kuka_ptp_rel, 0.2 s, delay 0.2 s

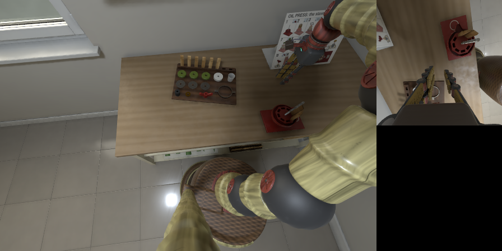R joints 13 5 20 90 0 64 69, 566 -124 236, 0 0 -100, -99 -14 0, 28. Torso joints 174. Base. Camera 31 203 779, 35 8 -93, 23 -97 0

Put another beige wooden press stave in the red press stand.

PTP_REL {A1 -2.61, A2 1.25, A3 0.12, A4 -1.04, A5 -0.18, A6 -0.66, A7 -11.15}
